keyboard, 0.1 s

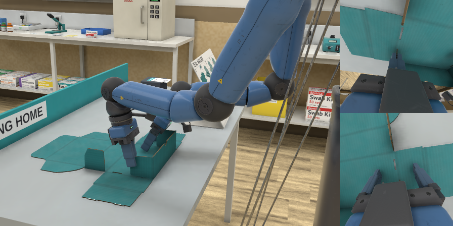R -57 526 1274, -46 88 14, 29 0 96, 90. L -101 497 1044, 23 97 -7, 31 0 95, 3. Base. Camera 546, 1 31 95, 100 -2 0

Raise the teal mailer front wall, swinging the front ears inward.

L> z33
